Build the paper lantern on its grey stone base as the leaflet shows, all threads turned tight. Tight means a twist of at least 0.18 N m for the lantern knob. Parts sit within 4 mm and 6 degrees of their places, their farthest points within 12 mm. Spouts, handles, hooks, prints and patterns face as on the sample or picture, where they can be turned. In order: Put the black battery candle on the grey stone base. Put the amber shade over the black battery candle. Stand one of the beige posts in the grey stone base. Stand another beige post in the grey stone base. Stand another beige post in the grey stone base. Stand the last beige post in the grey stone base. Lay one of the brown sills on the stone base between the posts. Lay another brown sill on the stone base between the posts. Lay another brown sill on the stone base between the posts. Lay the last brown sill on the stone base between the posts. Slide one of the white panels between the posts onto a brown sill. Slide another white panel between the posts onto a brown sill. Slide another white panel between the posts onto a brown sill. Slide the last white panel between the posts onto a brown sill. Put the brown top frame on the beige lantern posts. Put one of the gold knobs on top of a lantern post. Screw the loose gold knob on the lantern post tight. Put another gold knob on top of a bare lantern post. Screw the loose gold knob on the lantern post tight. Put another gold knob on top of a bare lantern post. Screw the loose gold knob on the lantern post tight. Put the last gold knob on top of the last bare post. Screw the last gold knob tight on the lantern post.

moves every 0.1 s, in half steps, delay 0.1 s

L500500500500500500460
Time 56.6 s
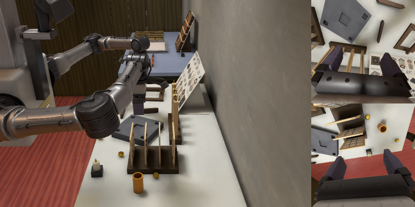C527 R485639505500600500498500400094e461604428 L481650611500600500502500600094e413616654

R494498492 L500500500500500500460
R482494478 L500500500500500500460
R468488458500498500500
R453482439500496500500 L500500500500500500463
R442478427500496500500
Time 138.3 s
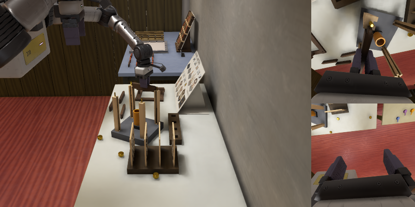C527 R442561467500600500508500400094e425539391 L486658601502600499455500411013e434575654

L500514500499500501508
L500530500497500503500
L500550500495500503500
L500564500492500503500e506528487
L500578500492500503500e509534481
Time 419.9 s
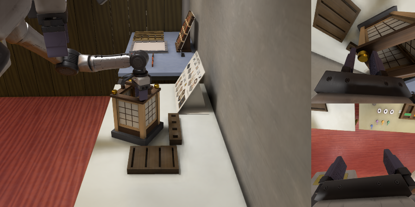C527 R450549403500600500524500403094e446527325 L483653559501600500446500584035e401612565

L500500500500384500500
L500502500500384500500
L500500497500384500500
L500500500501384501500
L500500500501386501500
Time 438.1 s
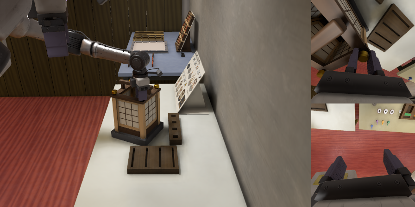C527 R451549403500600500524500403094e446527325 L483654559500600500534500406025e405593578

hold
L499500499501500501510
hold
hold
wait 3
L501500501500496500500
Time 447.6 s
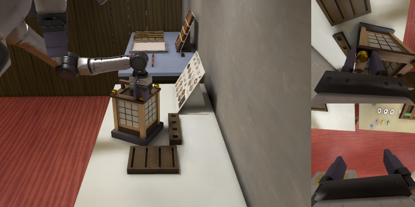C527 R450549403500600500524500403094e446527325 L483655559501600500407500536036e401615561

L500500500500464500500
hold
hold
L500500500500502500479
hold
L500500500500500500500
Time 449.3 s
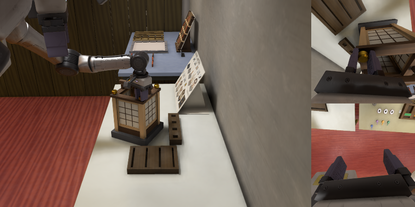C527 R451549403500600500524500403094e446527325 L483655559500600500436500577025e402611565

L499516499500614500500
L499516499499614499500
L499516499499612499500
L497516497500590500500
L497516497500562500500
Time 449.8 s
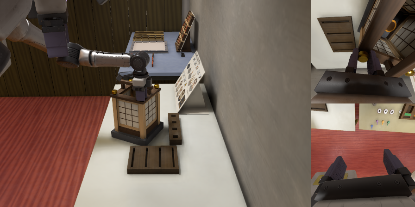C527 R451549403500600500524500403094e446527325 L483655559500600500532500595025e403604571

L497516497500544500500
L497516497500538500500
L497516497500538500500
L499516499500540500500
L499516499500562500500
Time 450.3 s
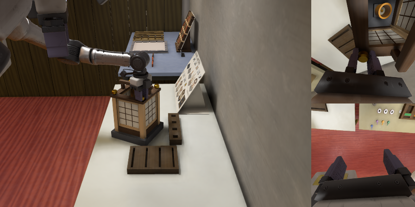C527 R451549403500600500524500403094e446527325 L483655559500600500570500571025e403602573

L497516497500592500500
L497516497500610500500
L497516497500612500500
L499518499500590500500
L499518499500562500500
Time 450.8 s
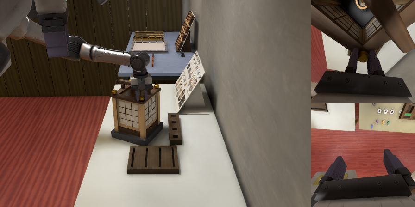C527 R451549403500600500524500403094e446527325 L483655559500600500600500501025e404598576

L499518499500544500500
L500500497500492500500
hold
hold
hold
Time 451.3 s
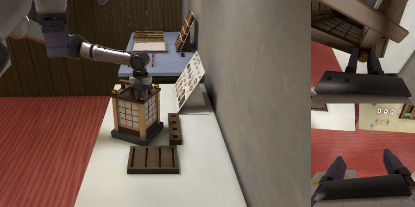C527 R450549403500600500524500403094e446527325 L483655559500600500598500480025e404597576

hold
L500508497
L498514496500502500500
L498514496500518500500
L498514496500532500500
L498514496500526500500
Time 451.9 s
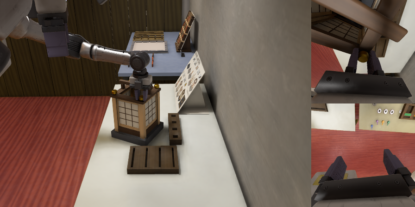C527 R451549403500600500524500403094e446527325 L483655559500600500596500473025e404596576

hold
hold
L498508496500502500517
L498502496
hold
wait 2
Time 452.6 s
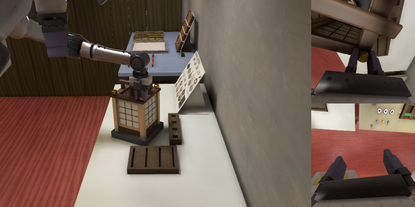C527 R451549403500600500524500403094e446527325 L483655559500600500594500466025e404596577

L500496500
L501480501
L499462499
L491442492
L481430483
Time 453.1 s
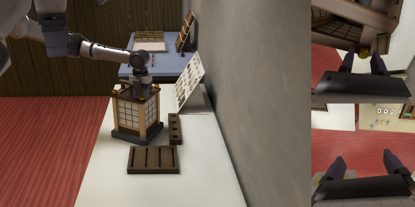C527 R450549403500600500524500403094e446527325 L483651558500600500594500466042e404595577

L461434465
L443448447
L428462433
L427468432
L436474440
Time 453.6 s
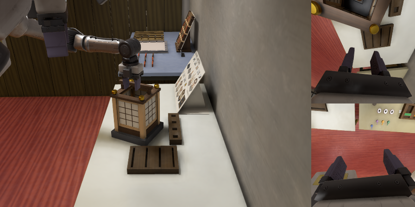C527 R450549403500600500524500403094e446527325 L472636548501600500594500466042e398591583

L448480451
L464486465
L476492479
L490496491
hold
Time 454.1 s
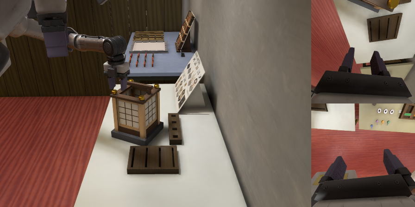C527 R450549403500600500524500403094e446527325 L460631537500600500594500466042e394590585

hold
hold
hold
hold
hold
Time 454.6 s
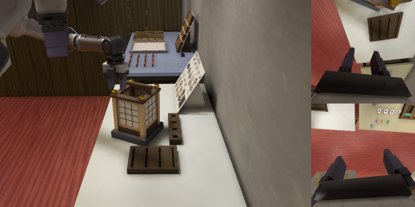C527 R450549403500600500524500403094e446527325 L459631537500600500594500466042e394590585

hold
hold
hold
hold
hold
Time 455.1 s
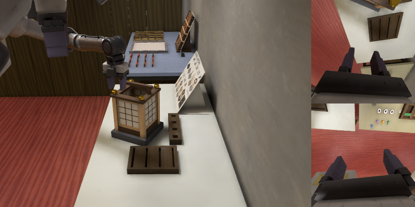C527 R450549403500600500524500403094e446527325 L459631537500600500594500466042e394590585

done
